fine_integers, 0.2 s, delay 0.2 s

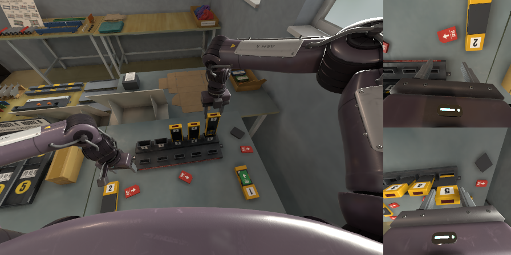R 546 -96 1075, -9 -1 -100, 15 -99 0, 58. L 325 287 967, -1 0 -100, -5 100 0, 71. Base. Head 0 54. Camera 130 2 1553, 58 0 -81, 0 -100 0
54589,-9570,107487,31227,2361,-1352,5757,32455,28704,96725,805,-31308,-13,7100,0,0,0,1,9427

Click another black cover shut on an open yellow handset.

54770,-10836,105853,32294,2523,-1532,4816,32440,28615,96764,801,-31311,-11,7100,0,-9,1,-6,9429
